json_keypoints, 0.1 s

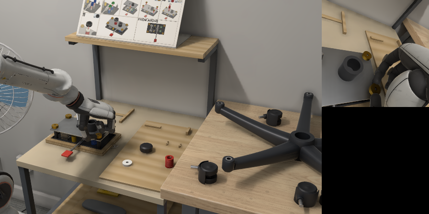R 522 -53 57, 4 -1 -100, 86 -52 4, 7, tips 19 45 155, 29 84 157, 9 63 99, -14 58 88, -31 58 79. Base. Camera -494 -786 785, 81 39 -44, 43 -90 1
{"arm": {"points": [517.2, -51.4, 176.5, 510.0, -46.1, 56.1, 533.3, -60.1, 57.2], "thumb": [19.2, 45.2, 154.6], "index": [29.1, 84.2, 156.7], "middle": [9.2, 63.1, 98.8], "ring": [-13.9, 58.4, 88.0], "little": [-30.6, 57.6, 79.0]}, "base": [0.0, 0.0, 0.000]}

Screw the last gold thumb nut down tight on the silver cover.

{"arm": {"points": [517.2, -50.9, 176.4, 513.1, -47.5, 56.1, 530.2, -57.8, 56.9], "thumb": [24.7, 47.2, 153.6], "index": [25.8, 82.7, 155.7], "middle": [9.2, 63.1, 98.9], "ring": [-14.0, 58.4, 87.7], "little": [-30.5, 57.7, 78.6]}, "base": [0.0, -0.1, 0.000]}
